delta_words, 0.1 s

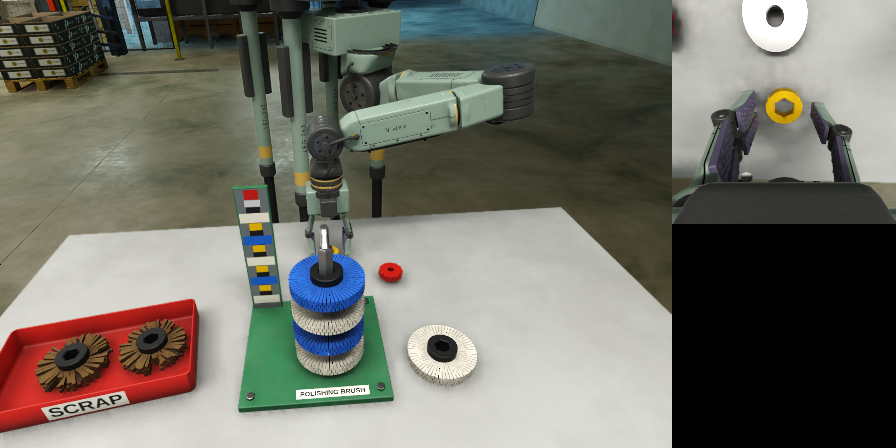R -28 532 742, 0 100 0, -100 0 -9, 60. Base. Camera 563, -1 54 84, 100 3 0

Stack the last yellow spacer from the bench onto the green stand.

R down 9 close 40 B500500500
